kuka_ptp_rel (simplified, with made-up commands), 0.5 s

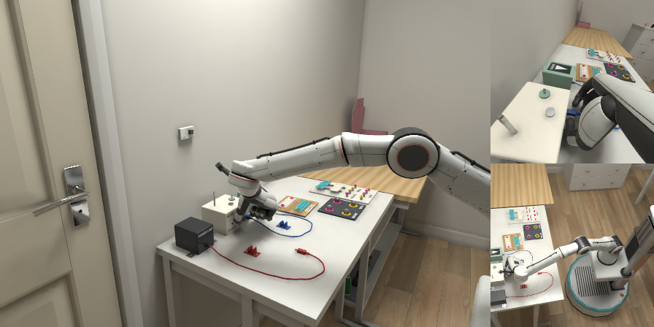R joints -18 54 55 -70 86 111, 849 80 26, 41 -3 -91, -9 -100 0, 18, tips 24 40 155, 25 94 156, 9 63 102, -14 56 88, -31 56 80. Torso joints 351. Base. Camera 209 851 528, 62 -74 -28, -77 -64 -2

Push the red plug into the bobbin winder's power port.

PTP_REL {A1 -0.32, A2 -4.62, A3 4.51, A4 -0.06, A5 0.16, A6 -0.08}
GRIP(16.3)
SET_middle({middle_x 0.0, middle_y -0.6, middle_z 1.0})
SET_ring({ring_x 0.3, ring_y 1.6, ring_z 3.7})
SET_little({little_x 0.3, little_y -0.3, little_z 1.0})
